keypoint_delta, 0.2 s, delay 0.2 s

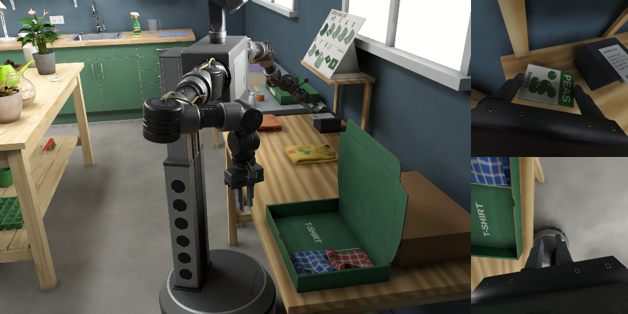R 12 686 1182, 0 100 0, -88 0 -48, 24. L 420 775 2389, 72 62 -31, -40 1 -92, 98. Base. Camera 1658, -1 41 91, 100 2 0

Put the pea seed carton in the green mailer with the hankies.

R500500500 L454479477500501503498502494 B500500500
